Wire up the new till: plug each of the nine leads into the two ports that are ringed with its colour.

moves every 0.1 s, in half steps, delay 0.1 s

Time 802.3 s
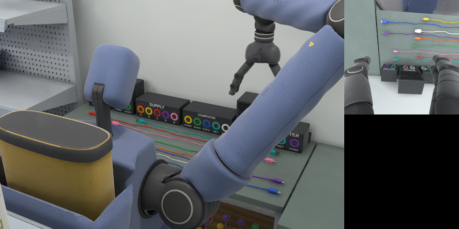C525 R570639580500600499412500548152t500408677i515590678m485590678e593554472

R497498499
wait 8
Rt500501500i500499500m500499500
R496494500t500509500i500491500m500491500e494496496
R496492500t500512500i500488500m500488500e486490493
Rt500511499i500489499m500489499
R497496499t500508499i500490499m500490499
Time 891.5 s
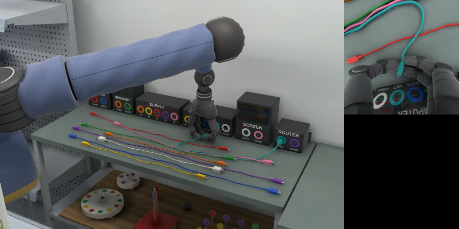C525 R526707628500600500431500573008t500483658i515513659m485514659e529577528

Rt500508496
Rt500507497i500493497
hold
hold
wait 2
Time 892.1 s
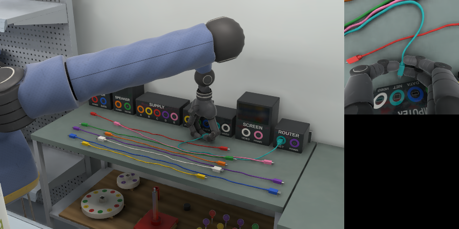C525 R526707628500600500431500573006t500485657i515512659m485514659e529577528

R497496498
R491496489
R486496478
R483494471
R482494473
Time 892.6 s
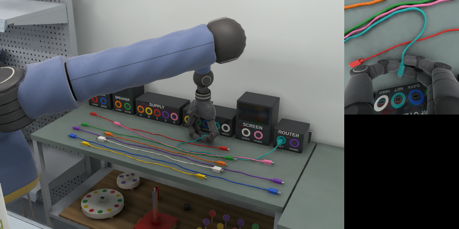C525 R525707625500600500431500573006t500485657i515512659m485514659e530577526

R487496484
hold
hold
hold
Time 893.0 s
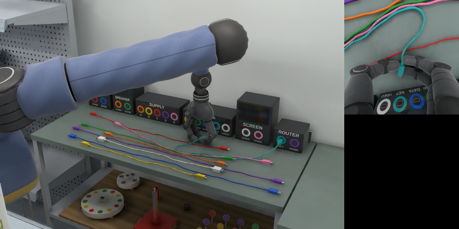C525 R523707622500600500431500573005t500485657i515511659m485514659e530577522

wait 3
Rt500508496m500493497
Rt500503498i500499498m500498498
Rt500495501i500507500m500505500
Rt500491501i500512501m500510501
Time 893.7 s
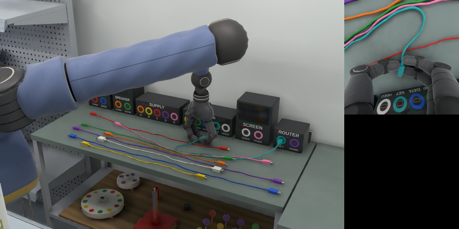C525 R523707622500600500431500573005t500485657i515512659m485514659e530577522

Rt500490501i500512501m500510501
R498492499t500494501i500507501m500506501
R498482499m500502500e498492503
R494472498e497486500
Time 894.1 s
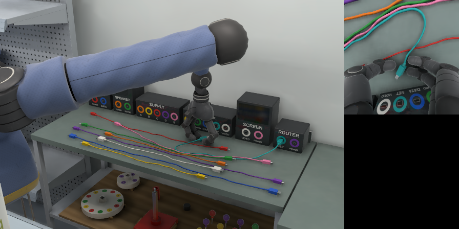C525 R523707622500600500431500573026t500475659i515524660m485524660e530577522

R485460490e499480487
R478456482
R483466486
hold
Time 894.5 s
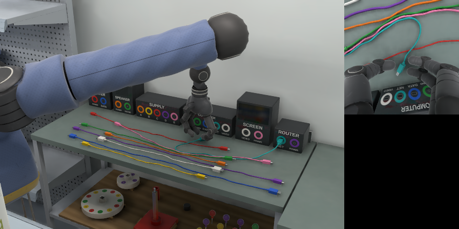C525 R521700620500600500431500573027t500474659i515524660m485524660e530572519

hold
hold
hold
hold
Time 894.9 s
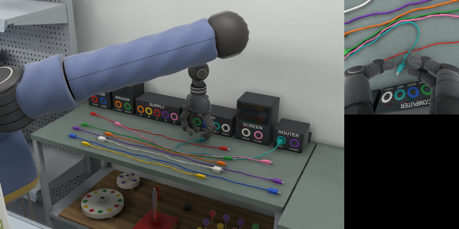C525 R520699619500600500431500573027t500474659i515524660m485524660e530571519

R502472504500506500500
R509454509500514500500
R516470516500524500500
R518502520500532500500
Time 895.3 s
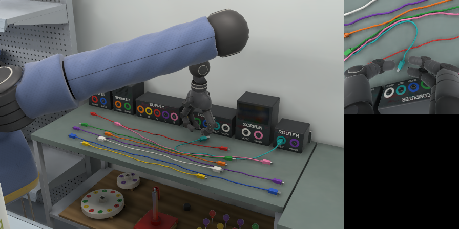C525 R521694620500600500435500576027t500474659i515524660m485524660e530569518

R521526522500534500500
R519532518500530500500e500526524
R512520511500520500500
R502502504501508498500
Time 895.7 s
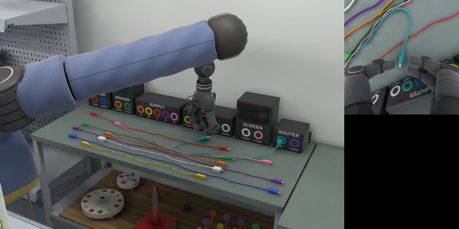C525 R526698624499600500454500589027t500474659i515524660m485524660e530573523

hold
hold
R489510495500504500500
R481522492498508499500
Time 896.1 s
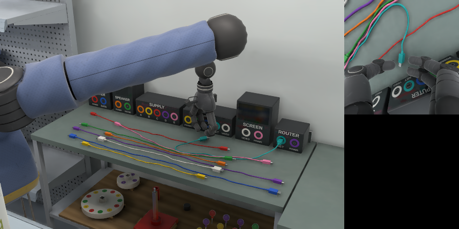C525 R527699625500600500457500590027t500474659i515524660m485524660e530574523

R481528492
R486524495501504498500
R492522497
R495518497
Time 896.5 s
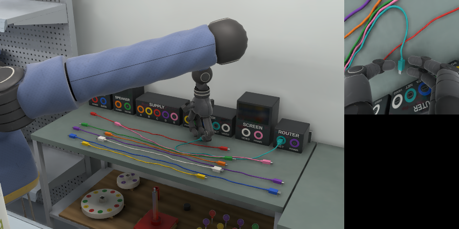C525 R524704624500600500461500592027t500474659i515524660m485524660e530577523

R497512498
R497502500
R497496500500500500500
hold
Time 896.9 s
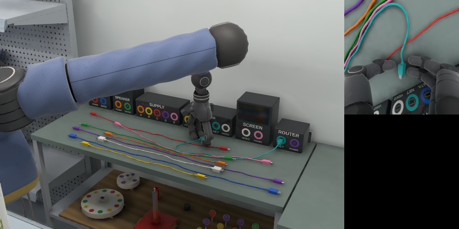C525 R523708623500600500461500592027t500474659i515524660m485524660e531579523

hold
R499496502
hold
R499498502
hold
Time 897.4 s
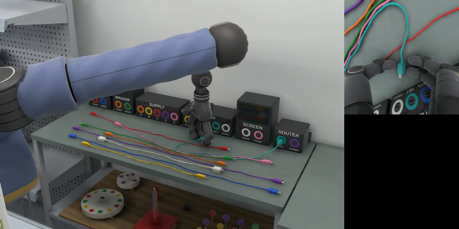C525 R524707623500600500461500592027t500474659i515524660m485524660e531579523

hold
hold
Rt500507500i500495500m500495500
hold
Ri500495500m500495500
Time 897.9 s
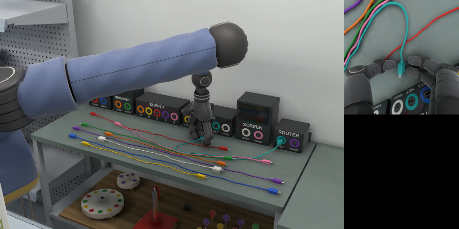C525 R524707623500600500461500592021t500478659i515522660m485522660e531579523

Rt500503500i500495500m500495500
Rt500502500i500495500m500495500
Rt500503500i500495500m500495500
Rt500504500i500495500m500495500
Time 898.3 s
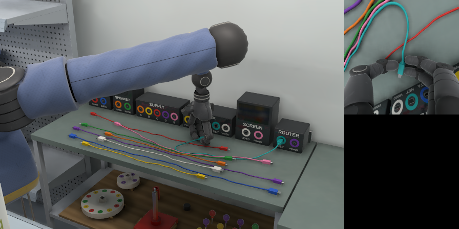C525 R524707623500600500461500592011t500482659i515516660m485516660e531579523

Rt500499500i500495500m500500499
Rt500504497i500496498m500495498
Rt500514491i500489493m500488493
Rt500522486i500483489m500481490
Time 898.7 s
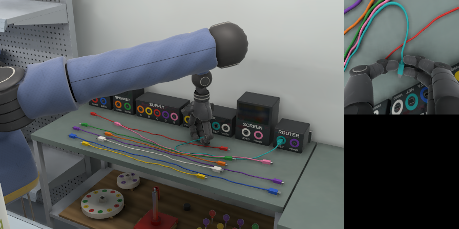C525 R524707623500600500461500592007t500483658i515512660m485514660e531579523

Rt500522485i500482488m500480488
Ri500482489
hold
Ri500482489
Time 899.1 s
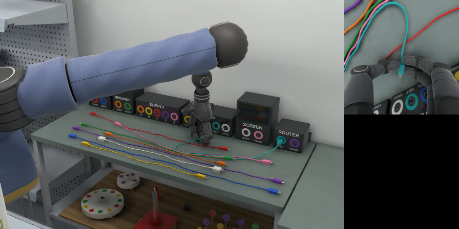C525 R524707623500600500461500592004t500485658i515511659m485514660e531579523

Rt500522485
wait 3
R498494499
R498488499
R497480500
R496474499
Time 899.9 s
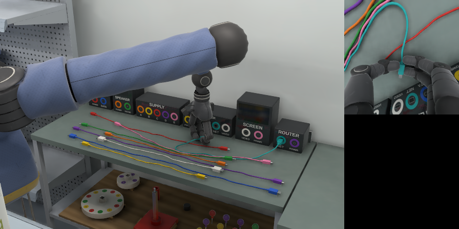C525 R524707623500600500461500592004t500485658i515511659m485514660e531579523

R496468499e497486500
R497466498e497482498
R497464500
R498472499
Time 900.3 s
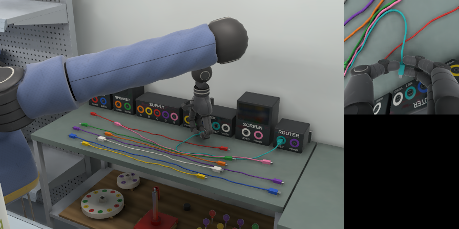C525 R524701623500600500461500592004t500485658i515511659m485514660e530575522

R497486500
R497496500
hold
hold
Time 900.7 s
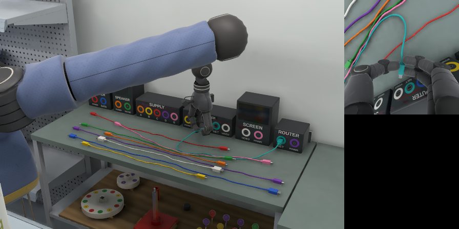C525 R524698623500600500461500592004t500485658i515511659m485514660e530574522

hold
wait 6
R502480497499486502500
R506466495499470504500
R509466491501464506500
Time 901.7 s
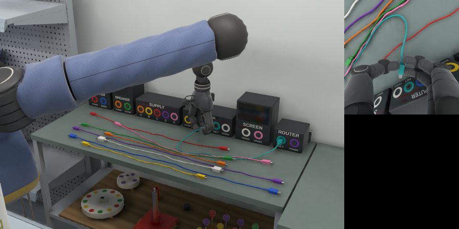C525 R524696623499600500455500589004t500485658i515511659m485514660e530573521

R505478489499464504500
R504490488499464504500e497488500
R504494488498462503500
R505498489498462503500
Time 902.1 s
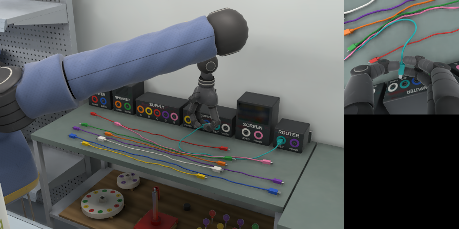C525 R526692621495600499433498574004t500485658i515511659m485514660e530569519

R506504492498464503500
R512516501499466504500
R517524507498470503500
R511518505499482502500
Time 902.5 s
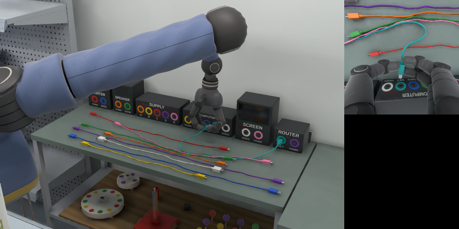C525 R528695620493600496416496554004t500485658i515511659m485514660e529568520

R502504504
hold
hold
hold
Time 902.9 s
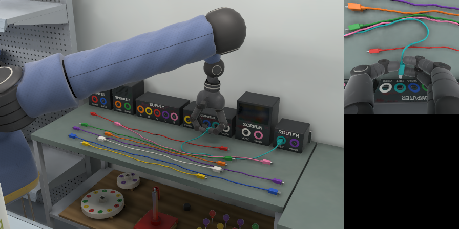C525 R530697621493600496413496550004t500485658i515511659m485514660e529570523

hold
hold
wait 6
R503496509498500499500
R510496521
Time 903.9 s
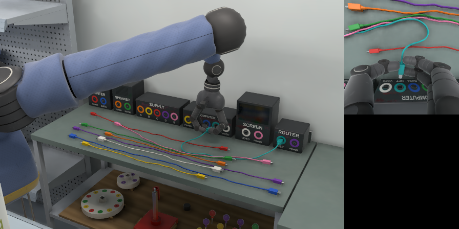C525 R530697621493600496413496550004t500485658i515511659m485514660e529570523

R512496528498500496500
R512496525
R508496520
R505496513e493500524
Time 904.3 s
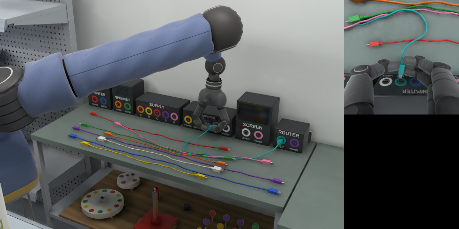C525 R533697626494600494413498550004t500485658i515511659m485514660e527570529

R503500509
R501504508
R501508506498500499500
R501508506
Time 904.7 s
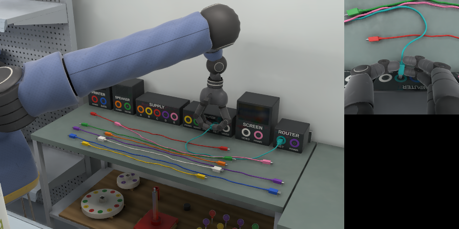C525 R534697628494600494413498550004t500485658i515511659m485514660e526569532

R501506506
R500504503
R502500501
R503496500
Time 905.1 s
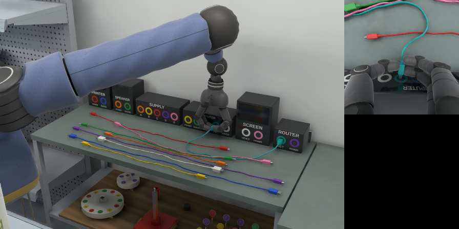C525 R535699629494600493413498550004t500485658i515511659m485514660e526571534

R496494502
R491494506
R494496505
R500496503
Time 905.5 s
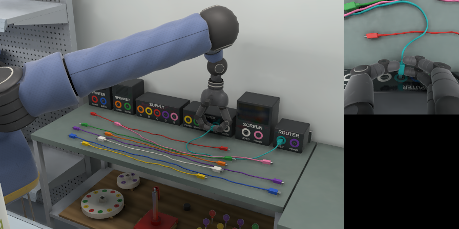C525 R535699630495600494413498550004t500485658i515511659m485514660e526571535

R504496505
hold
R503496507
hold
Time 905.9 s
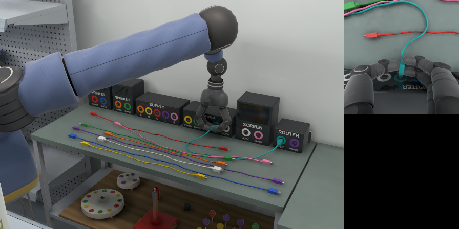C525 R535699630495600494413499550004t500486658i515511659m485514660e526571535

hold
R505494511501500498500
R505494513504500498500
R509494516
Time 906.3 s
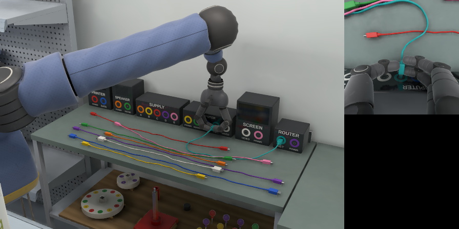C525 R535699630495600494413499549004t500486658i515511659m485514660e526571535

R509494518503500500500
R510494521504500498500
R510494524
hold
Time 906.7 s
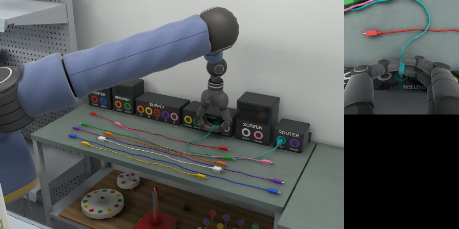C525 R536700631496600497413499549004t500486658i515510659m485514660e526572533

R508490523
hold
hold
hold
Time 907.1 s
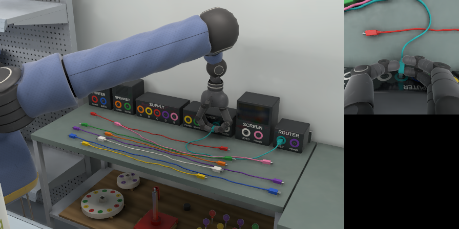C525 R536700631497600497413499549004t500485658i515511660m485514660e526572533

hold
R510488524
hold
R511488527
R512488528
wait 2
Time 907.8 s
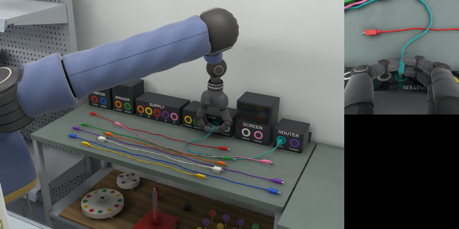C525 R536700631497600497413499549004t500485658i515511660m485514660e526572534

R507486517
R501484508496500502500
R496482499t500523484i500481489m500479488
R490482490495500504500
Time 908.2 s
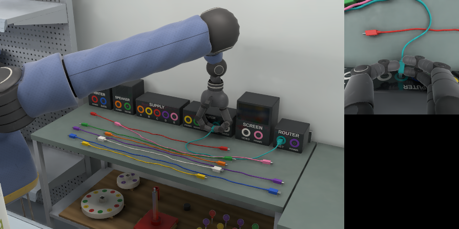C525 R535700631496600496413499549004t500485659i515511659m485513660e526572533

R483482479
R478486465496500502500e503492485
R473488454e507492473
R473490454
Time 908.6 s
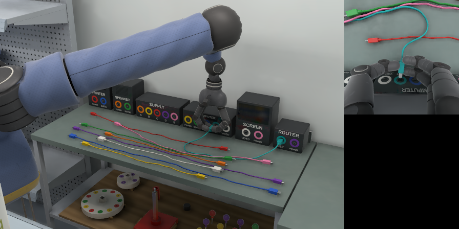C525 R532697626495600494413498549004t500485659i515511659m485513660e527570530

R482494470
hold
hold
R496498502
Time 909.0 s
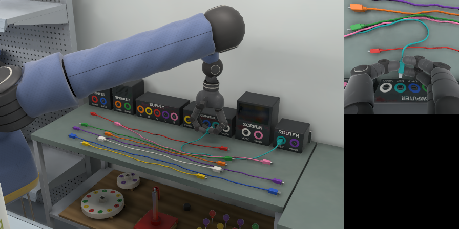C525 R530697621495600494413498549004t500485659i515511659m485513660e528569524

hold
hold
R503496509500502500500
R510496521503502500500
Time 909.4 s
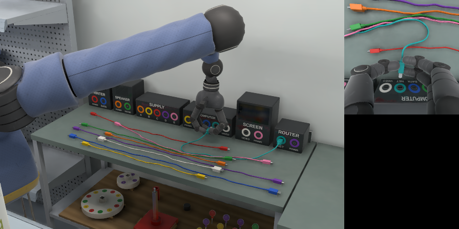C525 R530697621495600494413498549004t500485659i515511659m485513660e528569524

R512494528504502501500
R511494527504502501500
R508494520
R504496515503502500500
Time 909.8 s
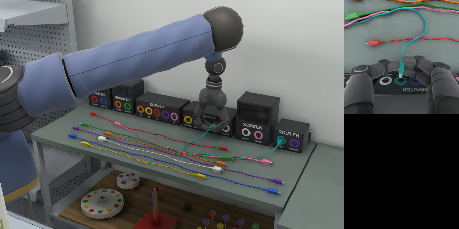C525 R533697626494600496414496551004t500485659i515511659m485513660e528570527

R504502512
R504506508
R503508507
R500506507
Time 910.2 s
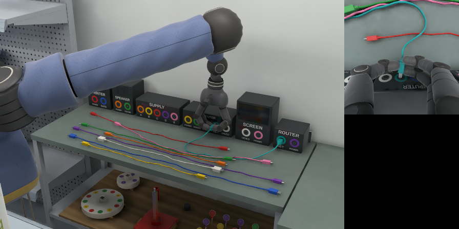C525 R534698629494600497414496551004t500485659i515511659m485513660e527571529

R499504504
R500502503
R502500501
R502498501
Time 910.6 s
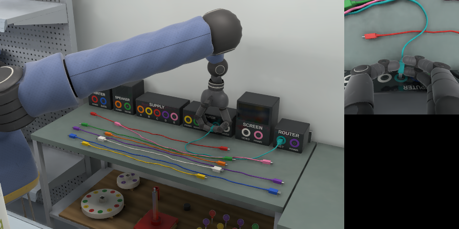C525 R535699630494600497414496551004t500485659i515511659m485513660e527572530

R496496502
R492496504
R494496505
R500496503
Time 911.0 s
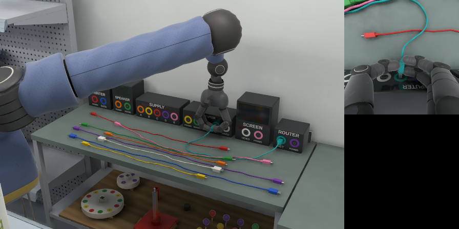C525 R534699630494600498414496551004t500485659i515511659m485513660e527572531

R503496502
R500496503e496502512
R499496504e496498509
hold
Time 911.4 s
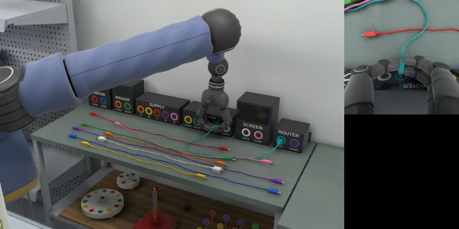C525 R535699631494600497414496551004t500485659i515511660m485513660e527572532

hold
R500496507
R502496511
R506494516501500498500
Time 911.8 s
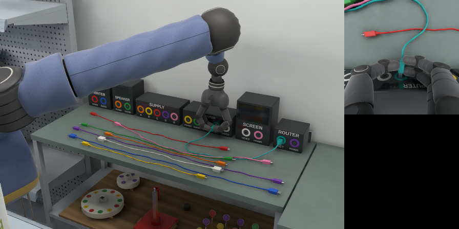C525 R535699631494600497414496551004t500485659i515511660m485513660e527572532

R506494519503500500500
R510494521503500500500
R510494524
R512492525
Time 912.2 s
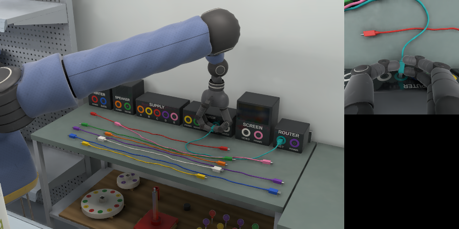C525 R535700631495600499414496551004t500485659i515511660m485514660e527572532

hold
R512490525500500500500
hold
hold
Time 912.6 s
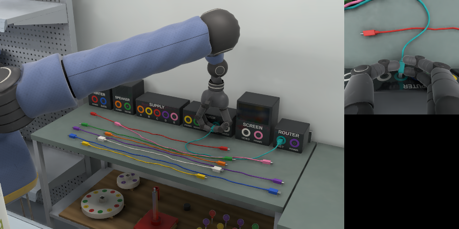C525 R535700631495600499414496551004t500485659i515511661m485513660e527573532

R506488519
R504484512496500502500
R501484506
R499484504
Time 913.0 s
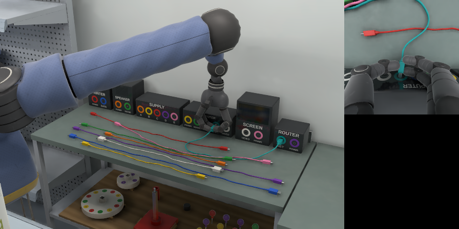C525 R535700631495600498414496551004t500485659i515511660m485513660e527572532

R498486503
hold
R500488510
R504490515
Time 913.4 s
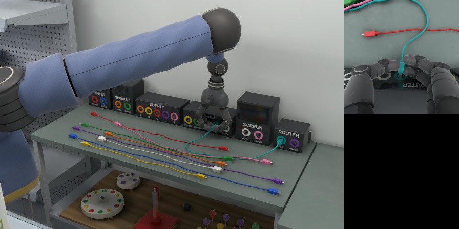C525 R535699631494600498414496551004t500485659i515511660m485513661e527572531

R506492519
R507492522503500500500
R510490524
R512490525
